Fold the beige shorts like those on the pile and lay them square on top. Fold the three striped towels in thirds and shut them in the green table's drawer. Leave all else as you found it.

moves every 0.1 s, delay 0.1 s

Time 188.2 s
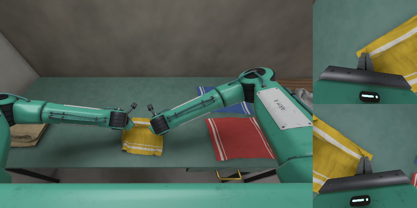C550 R504662347500584554576465555003e585573333 L458662354501584554565541436003e374580310 E500550

R499516488508500500500 L499516487508500500500
R500515490507500500500 L500515490508500500500e502515496
R500514493507500500500 L500514492507500500500e503513497
R500511495505500500500 L500511495505500500500
R500508496503500500500 L500508496
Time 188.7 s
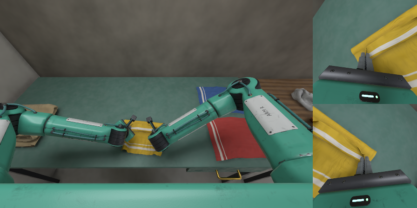C550 R504669342500576565576458549003e580583332 L458670348501576565565549442003e374588307 E500550

L500504497501500500500
hold
L501501499
hold
hold
hold
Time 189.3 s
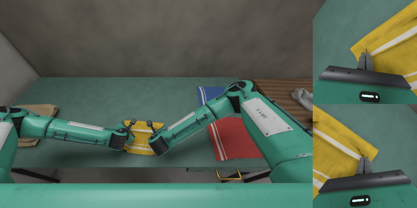C550 R503672341500574567576456548003e579585331 L458672347501574567565550443003e374591306 E500550

R501500499501500500510 L500499499500500500510
R501499499501500500526 L500498499500500500526
R501497497 L499496498
R501494495499500500510 L499495495500500501511
R502490490497499499500 L498491490498501501500
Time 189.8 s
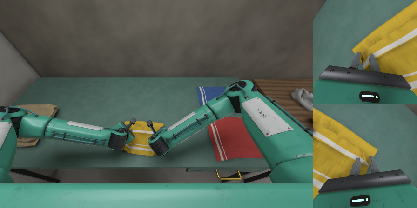C550 R504671340500574567576456548038e579585331 L457670346501574567565550443038e374590306 E500550

R503488484496499499506 L497488484496502502505
R502486478494498498500e502489503 L496485478494502502500
R502486475493497497500e501487503 L496485475493503503500e492485500
R501487479493494496500e502487503 L497487479493506504500
R500490485493492496500e502485503 L500490484493508505500
